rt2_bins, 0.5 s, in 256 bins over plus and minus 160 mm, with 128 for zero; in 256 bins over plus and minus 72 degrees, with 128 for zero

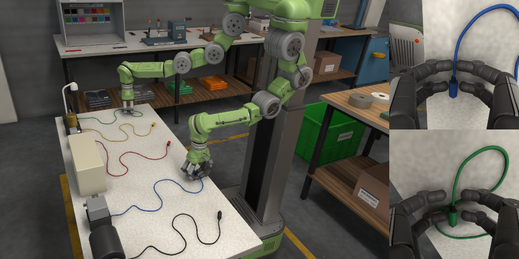R 565 -441 -2, 0 0 -100, 19 98 0, 19, tips 18 -18 131, 18 17 131, -18 18 131, -18 -18 131. L 420 226 -2, 0 0 -100, 99 17 0, 1, tips 18 9 131, 18 -8 131, -18 -16 130, -18 16 131. Base. Camera 845 1128 795, -35 -79 -50, -92 38 5

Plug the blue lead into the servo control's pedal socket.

0 128 128 128 128 128 128 245 128 133 128 128 122 128 128 121 128 128 134 128 128 128 128 128 128 128 255 128 118 119 128 144 115 128 145 117 128 111 117 128 128 128
